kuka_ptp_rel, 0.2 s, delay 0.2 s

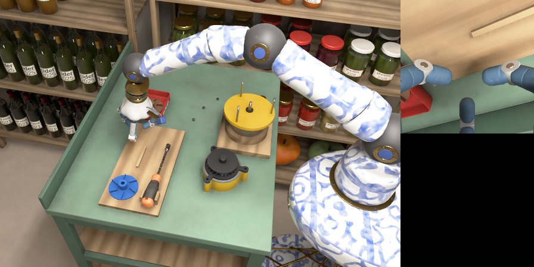R joints 18 61 16 59 -20 55 -36, 692 -120 68, 12 -5 -99, 81 58 7, 36, tips 0 -26 133, 23 13 133, -22 13 133. Torso joints 587. Base. Camera 386 595 879, 10 -67 -73, -98 -18 3

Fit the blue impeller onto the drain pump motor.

PTP_REL {A1 -4.13, A2 0.27, A3 0.07, A4 -0.68, A5 0.80, A6 2.22, A7 3.84}
GRIP(36.2)
